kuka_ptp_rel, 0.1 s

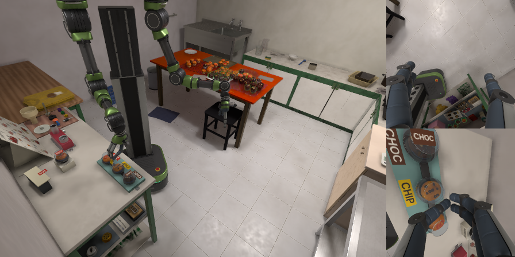R joints -14 10 81 5 -91 71, 559 -171 138, 34 -47 -81, 42 -70 58, 0, tips 0 -8 146, 12 7 147, -12 5 147. L joints 54 15 79 39 -79 107, 439 592 168, 3 1 -100, 96 -28 2, 126, tips 0 75 145, 12 -74 147, -12 -74 147. Torso joints 833. Base. Camera 1449 -52 1022, -72 30 -63, 34 94 5

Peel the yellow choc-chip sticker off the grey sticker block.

R: PTP_REL {A1 -0.06, A2 0.10, A3 -0.03, A4 0.00, A5 -0.06, A6 0.07}
